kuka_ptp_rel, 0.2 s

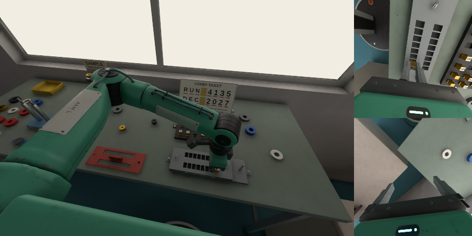R joints 99 91 -83 110 -85 106 -124, 429 -549 231, -1 -1 -100, 58 81 -1, 110. L joints 88 7 -98 112 85 -83 15, 395 -80 65, 0 0 -100, 100 -1 0, 15. Torso joints 626. Base. Camera 134 10 568, 69 12 -72, 17 -99 0

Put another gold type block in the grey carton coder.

L: PTP_REL {A1 -0.41, A2 -0.16, A3 -0.42, A4 -0.05, A5 -0.57, A6 0.27, A7 0.19}
L: GRIP(9.1)
